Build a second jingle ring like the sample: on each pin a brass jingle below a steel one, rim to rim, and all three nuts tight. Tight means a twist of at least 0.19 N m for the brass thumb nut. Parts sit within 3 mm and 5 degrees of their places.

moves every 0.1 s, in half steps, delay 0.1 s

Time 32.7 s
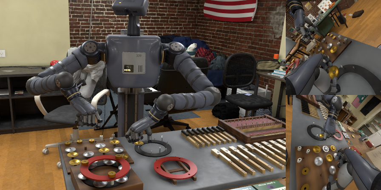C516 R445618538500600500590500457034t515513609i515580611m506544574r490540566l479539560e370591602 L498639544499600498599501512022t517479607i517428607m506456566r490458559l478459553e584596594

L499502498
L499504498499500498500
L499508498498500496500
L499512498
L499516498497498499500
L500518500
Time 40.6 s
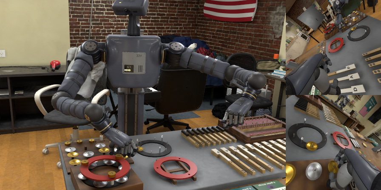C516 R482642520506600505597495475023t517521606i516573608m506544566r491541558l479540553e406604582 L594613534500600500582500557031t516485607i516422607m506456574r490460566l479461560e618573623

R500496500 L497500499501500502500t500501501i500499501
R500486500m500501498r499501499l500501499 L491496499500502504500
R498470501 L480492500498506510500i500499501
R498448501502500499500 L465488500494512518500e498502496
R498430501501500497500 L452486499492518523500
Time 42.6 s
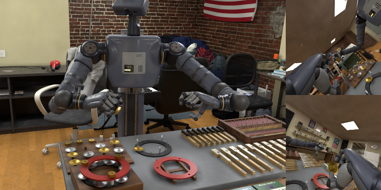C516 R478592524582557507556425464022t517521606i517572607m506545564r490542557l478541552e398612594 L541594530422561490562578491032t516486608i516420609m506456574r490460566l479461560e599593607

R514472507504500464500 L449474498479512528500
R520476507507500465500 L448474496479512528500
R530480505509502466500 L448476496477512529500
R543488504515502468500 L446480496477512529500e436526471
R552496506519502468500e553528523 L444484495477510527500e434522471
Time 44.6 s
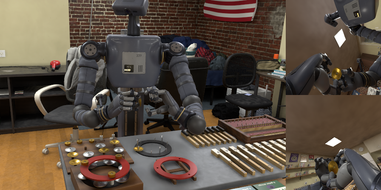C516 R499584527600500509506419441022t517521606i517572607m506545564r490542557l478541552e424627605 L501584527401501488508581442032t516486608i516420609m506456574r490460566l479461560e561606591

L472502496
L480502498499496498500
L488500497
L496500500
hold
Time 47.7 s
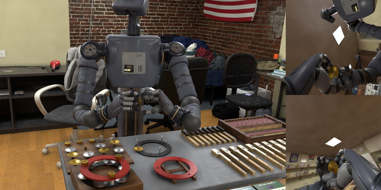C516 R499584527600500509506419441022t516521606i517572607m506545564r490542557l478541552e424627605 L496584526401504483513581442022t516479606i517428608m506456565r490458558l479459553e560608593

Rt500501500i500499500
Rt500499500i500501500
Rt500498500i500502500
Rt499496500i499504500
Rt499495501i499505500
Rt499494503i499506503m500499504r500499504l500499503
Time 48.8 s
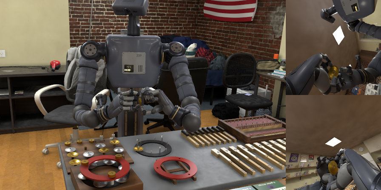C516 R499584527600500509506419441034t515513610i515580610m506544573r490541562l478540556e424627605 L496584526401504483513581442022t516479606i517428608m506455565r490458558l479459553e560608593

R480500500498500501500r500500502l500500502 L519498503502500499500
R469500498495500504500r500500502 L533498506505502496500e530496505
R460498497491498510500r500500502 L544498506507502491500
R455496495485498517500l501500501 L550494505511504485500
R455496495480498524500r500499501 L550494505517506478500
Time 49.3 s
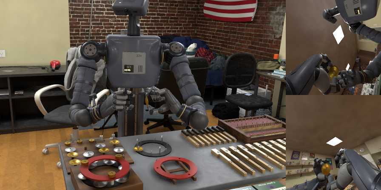C516 R490584526599508509512416447034t515513610i515580610m506543574r490541565l478540558e417625604 L506584527402511486517583446022t516479606i517428608m506455565r490458558l479459553e568607594

R458498498479496526500r500499501l501499501 L544498507520504474500
R459500500479496528500 L538504512521502472500
R460508502483498533500 L529512518518498471500
R457516505489498535500e433466491 L523518523516496471500t501497499i500504499
R456524510493498535500e434466497 L516524528518494471500
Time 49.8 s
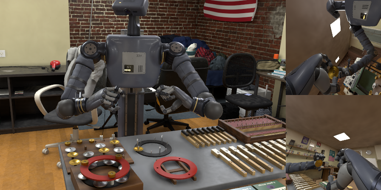C516 R479586526593535508535415461034t515513610i515580610m506543574r490540566l479539559e405619599 L515586531407536490537584460022t516479606i517428608m506455565r490458558l479459553e578603597

R456528510496500536500e438468502 L514524529518490471500
R456530510496500536500e442468503 L513526531515490470500e554488536
R456530510496500536500e445464504 L513526531515492470500e550482531
R459530511498500538500 L512526529515492470500e544482527
R459530511498500538500 L512526528515490470500e541480526
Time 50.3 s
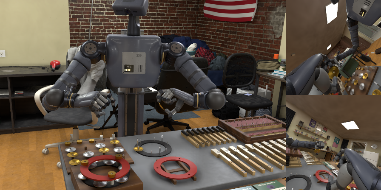C516 R467595528576565506562430464034t515513610i515580610m506543574r490540566l479539559e388609600 L519594539422562491563574477022t517478606i517428608m506455565r490458558l479459553e592601606

R462532512496500536500 L510528528515490470500
R466530512496502536500 L507528532514490470500
R471530514498504538500 L500530535512488471500
R475530517500506537500 L494534537511486469500
R475532519498506538500 L490536539509486470500
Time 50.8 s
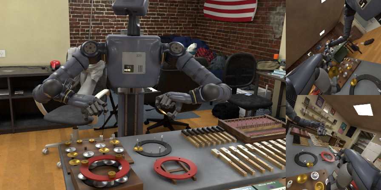C516 R455606532546589503583459463034t515513610i515580610m506543574r490540566l479539559e376599602 L521605549447585494585553496022t517478606i517428608m506455565r490458558l479459553e604595614

R475530517498504538500 L486536539507486471500
R477530516498504538500 L486538539508484468500
R477532516500506535500 L486538539508484468500
R478530516500506535500 L487538540507484469500
R480528515499504533500 L484538539507484471500
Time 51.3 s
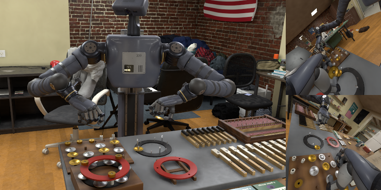C516 R448615537513599501591489459034t515513610i515580610m506543574r490540566l479539559e370592602 L519616559475597495596525512022t517478606i517428608m506455565r490458558l479459553e608590617

R486522513499504524500 L485538537507486471500
R490514506498502516500 L486540534507486471500
R494506502 L488548529506488478500
L493554520505492485500
L498556510
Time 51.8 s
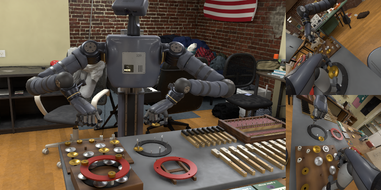C516 R445619538500600500591500458034t515513610i515580610m506543574r490540566l479539559e370591602 L516629568498600499597502524022t517478606i517428608m506455565r490458558l479459553e606592615

L500554504501500497500
L499544503
L500528500
L500512500
L500504500
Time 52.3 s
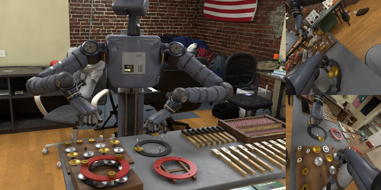C516 R445619538500600500591500458034t515513610i515580610m506543574r490540566l479539559e370591602 L516638568499600500597501524022t517478606i517428608m506455565r490458558l479459553e605595617

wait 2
L500500500
L500502500503498501500
L501506497505498502500
L501508497505500502500
L499512498503500503500e501498497
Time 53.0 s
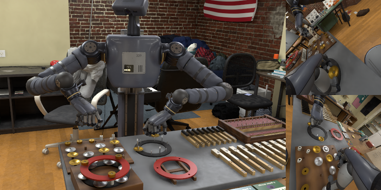C516 R445619538500600500591500458034t515513610i515580610m506543574r490540566l479539559e370591602 L516640568498600502597501525022t517478606i517428608m506455565r490458558l479459553e605595617

L500516500503500501500
L502518499
L500520500
L500516500
L500510500t499497500
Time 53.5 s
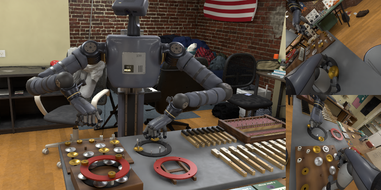C516 R445619538500600500591500458034t515513610i515580610m506543574r490540566l479539559e370591602 L516644568498600504597501525022t517478606i517428608m506455565r490458558l479459553e605596617

hold
hold
hold
Rt500501499i500499499 L500500500t500498499i500502499
Lt501500500i500499500
Lt500502500i500498500
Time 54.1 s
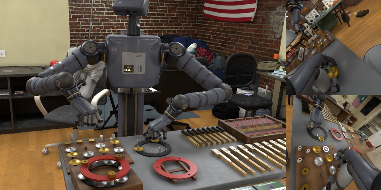C516 R445619538500600500591500458034t515513610i515580610m506543574r490540566l479539559e370591602 L516645568498600504597502525022t516479607i517428608m506455565r490458558l479459553e604597617

Lt499503500i499497500
Lt499504500i499496500
Lt499504501i499495500m500501504r500500502l500502502
Lm500501507l501502503
Lt500502500m500501507r500503504l500501505
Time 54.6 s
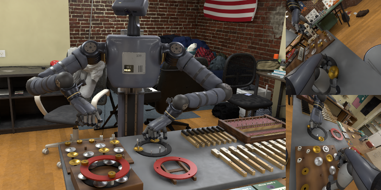C516 R445619538500600500591500458032t515514609i515579610m506543574r490540566l479539559e370591602 L516645568497600504597502525029t515484607i516422608m506456567r490459559l479460554e604597617

Lm500500505r500502504l500500504
hold
R505502502 L500494500r500500502l500500502
R514506507 L500482500r500500502
R530512515500496500500 L502462499
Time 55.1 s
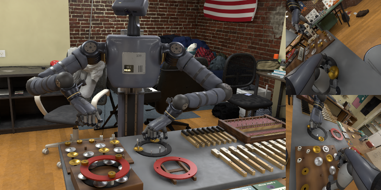C516 R445619538500600500591500458032t515514609i515579610m506543574r490540566l479539559e370591602 L516645568497600504597502525031t516485607i516421608m506456574r491461564l479461559e605596617

R549518523500492500500 L504442498500498500500r500499501
R563526526500490500500 L517436493
R571532529500490500500 L535440485500496500500
R570536531500490500500 L555450477499492498500
R562538528497490499500 L574462469499490498500
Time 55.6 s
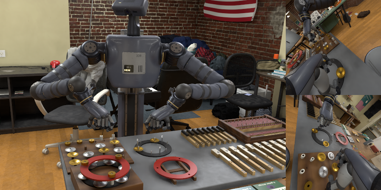C516 R459625544500600500593500464032t515514609i515579610m506543574r490540566l479539559e376597599 L520631566497600503596502527031t516485607i516421608m506456574r491460566l479461559e608590616

R548532521 L584468462499490498500
R532522515499496498500 L588470461497488499500
R519512509 L588474461497488499500
L588476463499488498500
L588476463498488496500
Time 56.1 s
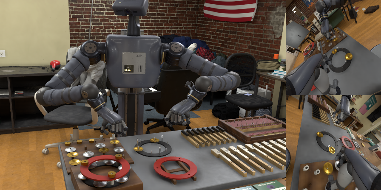C516 R471632550501600499595499469032t515514609i515579610m506543574r490540566l479539559e383603598 L542621556498600501593501537031t516485607i516421608m506456574r491460566l479461559e616581623

L590478460497488497500
L591482459499488498500
L591486459500488500500
L591490459500488500500
R500502500 L591492459500488500500e501486493
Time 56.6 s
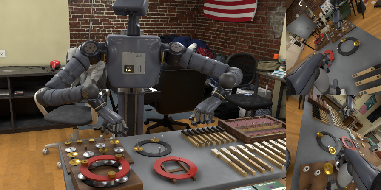C516 R471632550501600499595499469032t515514609i515579610m506543574r490540566l479539559e383603598 L570616544499600500588501548031t516485607i516421608m506456574r491460566l479461559e619576627

L588492461499488498500
R500500500 L582490463499490498500
L567492469500492500500
L548496480500494500500
L526496489499496498500
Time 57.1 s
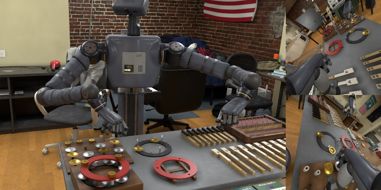C516 R471632550501600499595499469032t515514609i515579610m506543574r490540566l479539559e383603598 L590614535499600500583501556031t516485607i516421608m506456574r491460566l479461559e618574624

L509498496
hold
L500500500
hold
R500502500
R500508500
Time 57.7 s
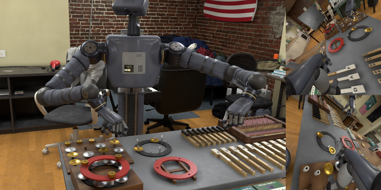C516 R471632550501600499595499469032t515514609i515579610m506543574r490540566l479539559e383603598 L594613534500600500582500557031t516485607i516421608m506456574r491460566l479461559e618574623

R500516500500498500500
R500524500
R500528500
R500528500
R501522502
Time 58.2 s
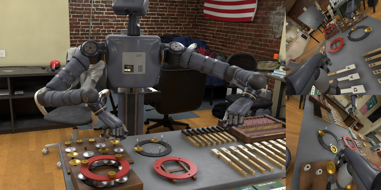C516 R471638550501600499595499470032t515514609i515579610m506543574r490540566l479539559e383605600 L594613534500600500582500557031t516485607i516421608m506456574r491460566l479461559e618574623

R501514502
R500508500
hold
hold
hold
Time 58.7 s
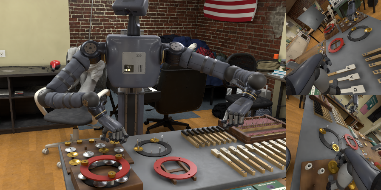C516 R471641550501600499595499470032t515514609i515579610m506543574r490540566l479539559e383606600 L594613534500600500582500557031t516485607i516421608m506456574r491460566l479461559e618574623

Rt501505497i501496498
hold
Rt501504498i501496498
Rt501505500i501495500
Ri500495500
Rt500502500i500499500
Rt499501499i500498499
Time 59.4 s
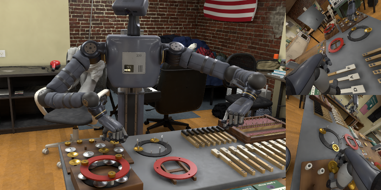C516 R471640550501600499595499470023t517520607i516573608m506543574r490540566l479539559e383605600 L594613534500600500582500557031t516485607i516421608m506456574r491460566l479461559e618574623

Rt499502499i500497499m500500497r500500497l500500498
Rt500502499
Rt501504499i501495499m500500497r500500497l501500497
R500500500m500500497r500500497
R500498500m500500497l501501498
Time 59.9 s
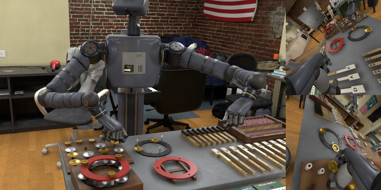C516 R471641550501600499595499470023t516521606i517573607m506543571r490540563l479539557e383605600 L594613534500600500582500557031t516485607i516421608m506456574r491460566l479461559e618574623

R501496502m500500497r500500497l500500498
hold
Rm500500497r500501498l500501498
hold
hold
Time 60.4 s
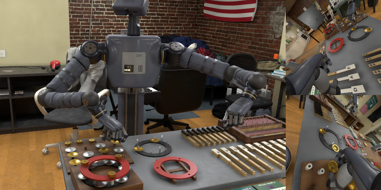C516 R471640550501600499595499470023t517521606i517573608m506544567r490540559l479540554e383605600 L594613534500600500582500557031t516485607i516421608m506456574r491460566l479461559e618574623

R500486500m500501499r499501499
R503470501
R516458506500496500500
R534452514500494500500
R559464523501492502500
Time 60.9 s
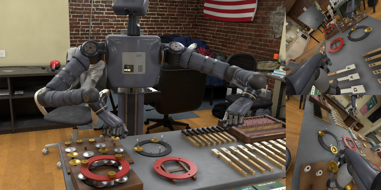C516 R472635550501600499596499471023t517521606i517573608m506544565r490542558l479541553e384604598 L594613534500600500582500557031t516485607i516421608m506456574r491460566l479461559e618574623

R580482531501488502500
R591502536502486499500
R588514534501486497500
R569528530498488496500
R546536522498492496500
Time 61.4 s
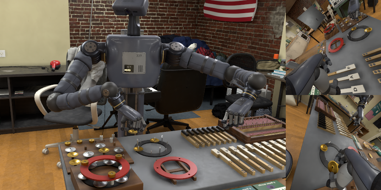C516 R493631558501600500598499482023t517521606i517573608m506545565r490542558l479541553e399608589 L594613534500600500582500557031t516485607i516421608m506456574r491460566l479461559e618574623

R524534511
R508526503
hold
R498504501
R500500500
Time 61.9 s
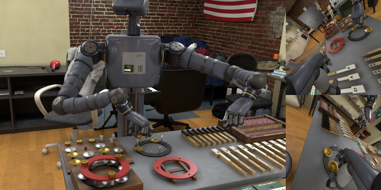C516 R500639561502600499599498485023t517521606i517573608m506545565r490542558l479541553e404612591 L594613534500600500582500557031t516485607i516421608m506456574r491460566l479461559e618574623

hold
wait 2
R500500500
R500504500499498498500
R500506500
R500510500
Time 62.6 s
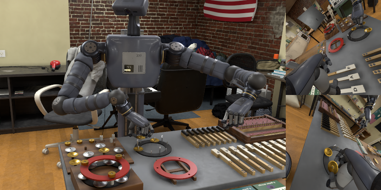C516 R500639561503600499599497486023t517521606i517573608m506545565r490542558l479541553e403612591 L594613534500600500582500557031t516485607i516421608m506456574r491460566l479461559e618574623

R500516500
R500520500499500498500
R500520500
R498516501
R498510501t499503499
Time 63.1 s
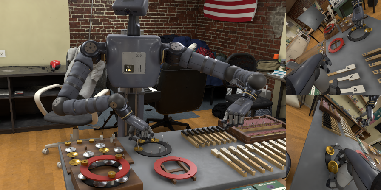C516 R500644561504600499599496486023t517521606i517573608m506545565r490542558l479541553e403613593 L594613534500600500582500557031t516485607i516421608m506456574r491460566l479461559e618574623

R500504500
hold
hold
Rt500502500i500497499
Rt501500500i500499500
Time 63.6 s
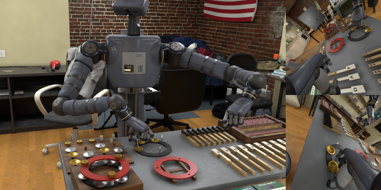C516 R500645561504600499599496486023t516521606i517573608m506545565r490542558l479541553e403614594 L594613534500600500582500557031t516485607i516421608m506456574r491460566l479461559e618574623

Rt500498500i500502500
Rt500497500i500503500
Rt499496500i500505500
Rt499496501i499504500m500499505r500500502l500499502
Rm500499507l500499504
